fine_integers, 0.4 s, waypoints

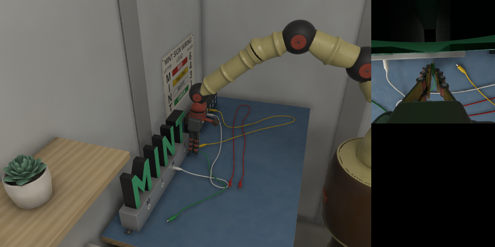R 744 -107 54, 10 -3 -99, -21 -98 1, 10. Base. Camera 571 1056 909, 15 -84 -52, -99 -15 -4
74442,-10709,5426,31032,-3284,1665,1046,0,0,0

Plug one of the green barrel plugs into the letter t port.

74463,-10534,5445,31034,-3280,1655,48,16,-3,3
